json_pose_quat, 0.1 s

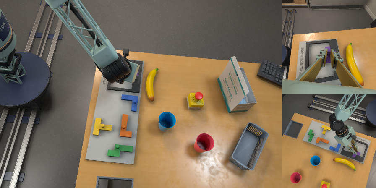R 883 -263 51, 16 54 -83, 96 -29 0, 14. Camera 892 -927 1057, 4 47 -88, 100 6 8
{"arm": {"position": [0.883, -0.263, 0.051], "rotation": [0.176, -0.767, -0.571, -0.236], "gripper": 0.014}}

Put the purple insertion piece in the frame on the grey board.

{"arm": {"position": [0.883, -0.263, 0.050], "gripper": 0.026}}
